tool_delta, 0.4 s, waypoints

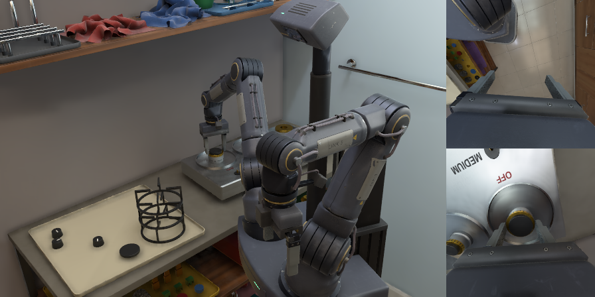R -75 850 1743, 0 100 0, -94 0 -33, 62. L 84 613 771, 0 100 0, 30 0 -95, 110. Base. Camera 1781, -2 44 90, 100 5 0

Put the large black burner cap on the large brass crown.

R502503485501500500525 L499500500 B501500500
